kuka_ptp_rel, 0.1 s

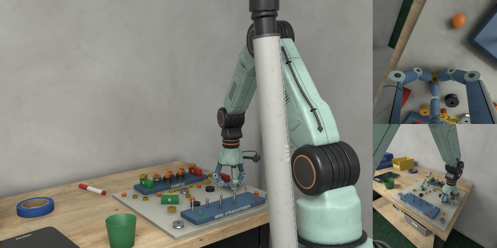R joints 13 23 112 3 38 -108, 421 -104 16, -1 0 -100, -4 100 0, 13, tips 0 -15 133, 13 8 134, -12 7 134. Torso joints 271. Base. Camera -599 803 509, 80 -57 -19, -58 -81 -2

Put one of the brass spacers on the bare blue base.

GRIP(0.0)
SET_thumb({thumb_x 0.0, thumb_y 4.9, thumb_z -2.7})
SET_index({index_x -6.1, index_y -4.1, index_z -4.6})
SET_middle({middle_x 6.4, middle_y -3.3, middle_z -4.5})
